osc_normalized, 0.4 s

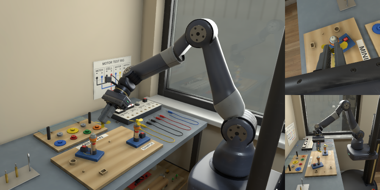R 508 253 163, 2 74 -67, 100 -3 0, 11. Base. Camera -148 860 586, 57 -75 -33, -78 -62 6

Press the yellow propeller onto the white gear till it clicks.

[0.009, 0.237, -0.035, 0.000, 0.000, 0.000, 1.00, 0.000, 0.000, 0.000]
